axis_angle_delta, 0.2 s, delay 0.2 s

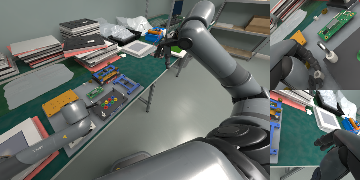R 504 -291 264, 0 0 -100, 100 0 0, 96, tips 17 -13 122, 29 106 123, 6 107 125, -18 107 121. L 458 182 30, 5 3 -100, -90 -43 -6, 5, tips 16 -30 123, 25 -59 124, 6 -44 72, -13 -40 65. Base. Camera 125 -23 526, 63 -19 -75, -29 -96 0

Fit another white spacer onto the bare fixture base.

left position: 0.3 -1.8 6.6; rotation: 0.00 -0.03 -1.00 3.8; gripper: 0.0; thumb: 0.2 -0.9 -0.2; index: -0.1 0.8 -0.3; middle: 0.0 0.0 -0.5; ring: 0.0 0.0 -0.3
base: 0.0 0.0 0.0
